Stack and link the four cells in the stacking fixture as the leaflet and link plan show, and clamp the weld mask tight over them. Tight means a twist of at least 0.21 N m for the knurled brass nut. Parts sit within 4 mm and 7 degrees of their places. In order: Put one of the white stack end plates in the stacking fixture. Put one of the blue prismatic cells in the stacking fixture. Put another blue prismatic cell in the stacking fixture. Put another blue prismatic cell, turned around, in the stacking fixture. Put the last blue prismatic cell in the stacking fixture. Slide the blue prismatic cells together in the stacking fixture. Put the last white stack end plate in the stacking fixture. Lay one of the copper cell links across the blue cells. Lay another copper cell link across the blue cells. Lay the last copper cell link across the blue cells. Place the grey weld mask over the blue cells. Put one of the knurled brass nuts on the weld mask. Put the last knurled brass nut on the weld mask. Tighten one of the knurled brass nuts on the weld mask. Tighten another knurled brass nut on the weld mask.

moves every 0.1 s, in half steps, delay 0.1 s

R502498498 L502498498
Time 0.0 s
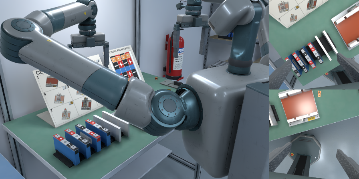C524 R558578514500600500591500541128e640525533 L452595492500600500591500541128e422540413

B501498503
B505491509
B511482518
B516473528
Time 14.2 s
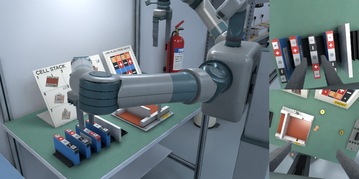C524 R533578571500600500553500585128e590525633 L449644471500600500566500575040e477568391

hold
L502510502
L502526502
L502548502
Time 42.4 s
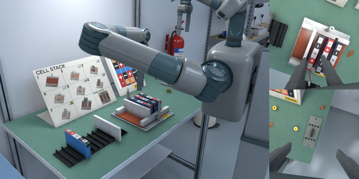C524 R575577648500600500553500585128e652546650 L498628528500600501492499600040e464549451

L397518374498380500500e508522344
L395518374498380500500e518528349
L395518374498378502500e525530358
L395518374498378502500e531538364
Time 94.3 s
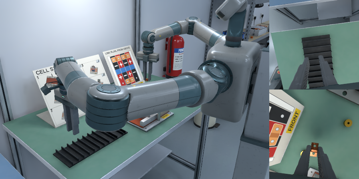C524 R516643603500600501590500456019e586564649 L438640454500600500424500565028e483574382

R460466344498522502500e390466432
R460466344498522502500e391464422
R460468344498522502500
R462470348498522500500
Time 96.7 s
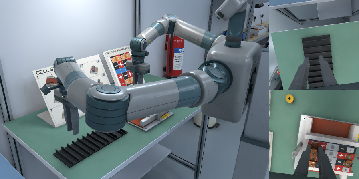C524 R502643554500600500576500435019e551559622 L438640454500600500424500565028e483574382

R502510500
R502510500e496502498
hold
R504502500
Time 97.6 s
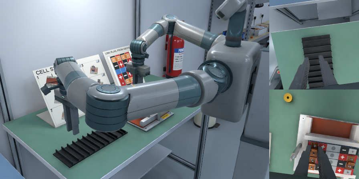C524 R502645554500600500576500435029e550560622 L438640454500600500424500565028e483574382

hold
hold
R504488500
R504472500
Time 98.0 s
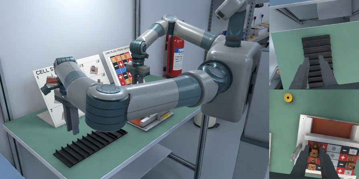C524 R502645554500600500576500435027e550560622 L438640454500600500424500565028e483574382

R507440507500496500500
R516406518500492500500
R538396544500478500508
R565416576500462500500
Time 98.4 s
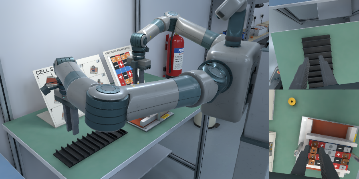C524 R504632557500600500579500439029e555553624 L438640454501600500424500565028e483574382

R587458606500448500500e604498590
R597498621500440500500e617524599
R601526628500438500500e624540596
R601538626500436498500
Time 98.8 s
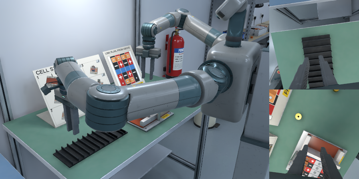C524 R520628576499600500595501469035e576554641 L438640454500600500424500565028e483574382

R603540626500436498500
R603540626502436498500
R603540628502436498500e651554560
R603540626502438498500
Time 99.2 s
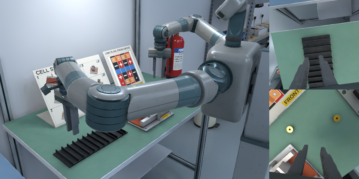C524 R540636601499600500599501512035e602565655 L438640454501600500424500565028e483574382

R603540626500438498500
R603540626500436498500
R601540628502436500500e658546509
R601540626502436500500
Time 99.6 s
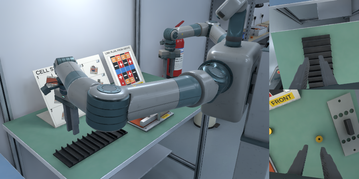C524 R555643621500600499589501545035e632574659 L438640454500600500424500565028e483574382

R597540621502438500500
R594542617502442500500
R574544593502454498500
R547546559502470498500
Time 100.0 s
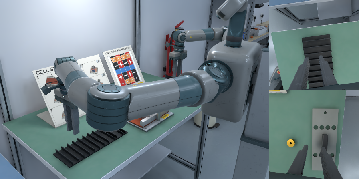C524 R573651642500600499567501574035e656581656 L438640455500600500424500565028e483574382

R522538526
R507522509
hold
hold
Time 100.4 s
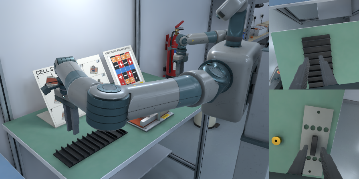C524 R574655644500600500564500577035e658583656 L438640455500600500424500565028e483574382

hold
hold
hold
R500498496
hold
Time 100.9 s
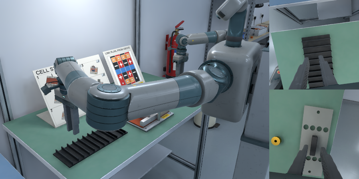C524 R574655644500600500564500577035e658583656 L438640455500600500424500565028e483574382

R500498496
hold
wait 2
R500508500
R498520502
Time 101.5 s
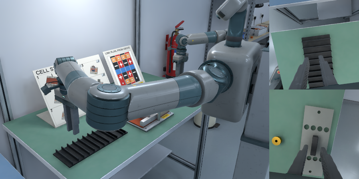C524 R574656644500600500564500577035e658583656 L438640454500600500424500565028e483574382

R498540502
R498552502
R500550500
R500538500
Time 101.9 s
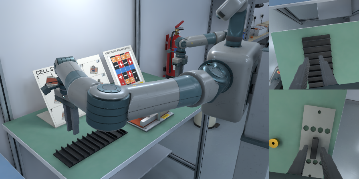C524 R573663644501600500564500577035e657585656 L438640454500600500424500565028e483574382

R502520498
R502508498
hold
hold
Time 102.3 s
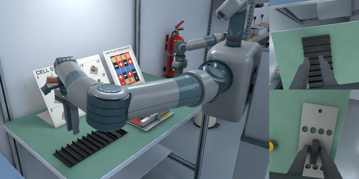C524 R573667644500600500564500577035e656586656 L438640454500600500424500565028e483574382

R502498500500498502464
hold
hold
hold
hold
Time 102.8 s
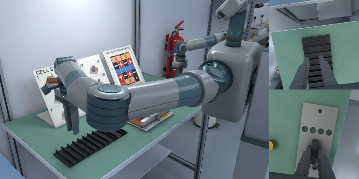C524 R573667644500600500564500577017e657586656 L438640454500600500424500565028e483574382

hold
R500482498
R498460496e496484502 Le498498504
R490422483
R479394462
R456394428500502500500
